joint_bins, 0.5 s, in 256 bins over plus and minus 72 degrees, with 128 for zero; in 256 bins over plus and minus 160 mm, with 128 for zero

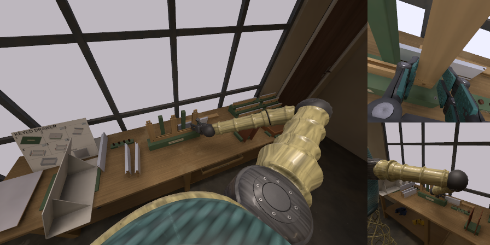R joints 93 90 50 122 -1 46 101, 619 -579 956, 78 -25 -57, -31 -95 0, 44. Torso joints 817. Base. Head -39 43. Camera 115 -53 1671, 57 -46 -68, -62 -78 0

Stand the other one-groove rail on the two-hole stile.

128 128 128 128 129 128 128 132 128 128 128 128 128 128
